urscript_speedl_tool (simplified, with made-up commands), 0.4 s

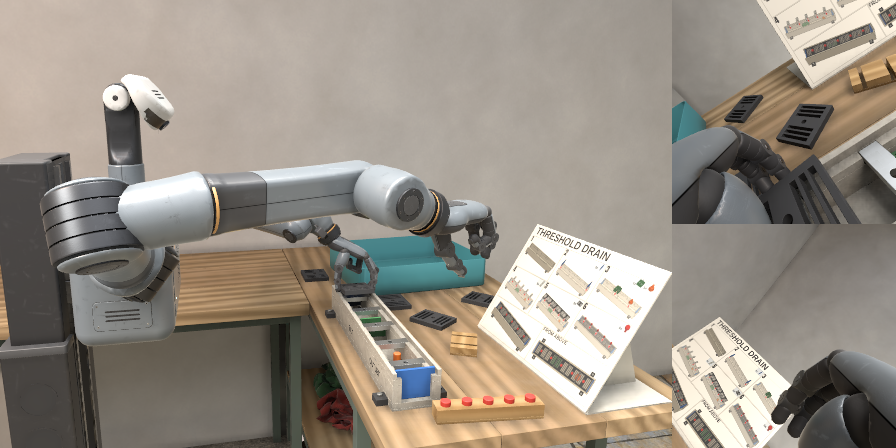R 208 236 834, 39 87 31, 68 -50 54, 31, tips 17 23 124, 26 71 124, 6 70 124, -13 40 66. L 52 471 1401, 4 99 -13, -98 1 -22, 73, tips 17 -2 124, 28 -91 125, 6 -91 124, -14 -43 56. Base. Camera 565, 0 21 98, 100 0 0

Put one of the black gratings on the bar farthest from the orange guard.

right: speedl(in_tool([0.000, 0.000, 0.000, 0.00, 0.00, 0.00]), a=5)
right: rq_move(172)
right: set_thumb([0.000, 0.000, 0.000])
right: set_index([0.000, 0.000, 0.000])
right: set_middle([0.000, 0.000, 0.000])
right: set_ring([0.000, 0.000, 0.000])
left: speedl(in_tool([0.000, 0.001, 0.004, 0.00, 0.00, 0.00]), a=5)
left: rq_move(52)
left: set_thumb([-0.005, 0.059, 0.002])
left: set_index([0.003, -0.030, 0.000])
left: set_middle([0.002, -0.033, 0.003])
left: set_ring([0.000, 0.000, 0.000])
set_base([0.000, 0.000, 0.000])
